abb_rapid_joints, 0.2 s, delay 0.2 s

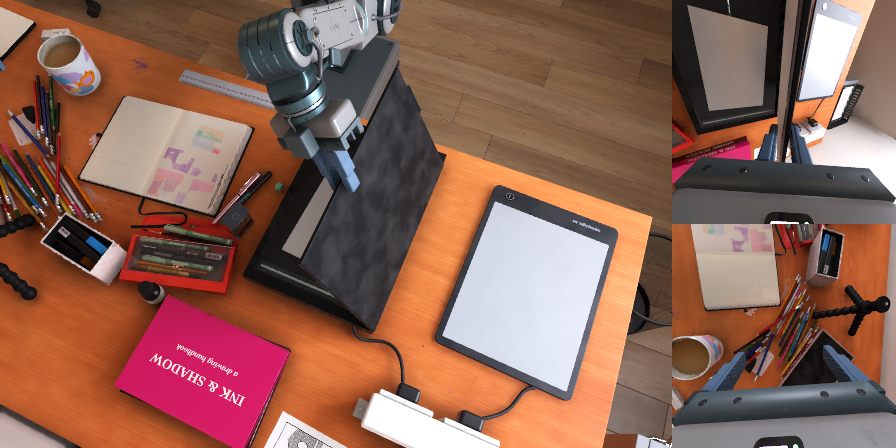R joints 41 7 78 21 -108 88, 720 -246 948, 19 25 -95, 97 9 22, 110. L joints 35 10 93 -21 -109 -18, 668 417 988, 24 49 -84, 0 86 51, 17. Torso joints 783. Camera 969 563 1622, -34 -19 -92, -40 92 -4
T_ROB_R: MoveAbsJ [41.2,6.6,78.2,20.9,-107.8,87.8], vmax, fine, tool0;
T_ROB_R: g_MoveTo 110.0;
T_ROB_L: MoveAbsJ [34.7,10.3,92.7,-21.0,-108.7,-18.2], vmax, fine, tool0;
T_ROB_L: g_MoveTo 16.8;
Set_torso [782.8];

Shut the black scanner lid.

T_ROB_L: MoveAbsJ [30.7,-5.3,83.2,-46.7,-100.2,-15.2], vmax, fine, tool0;
T_ROB_L: g_MoveTo 19.8;
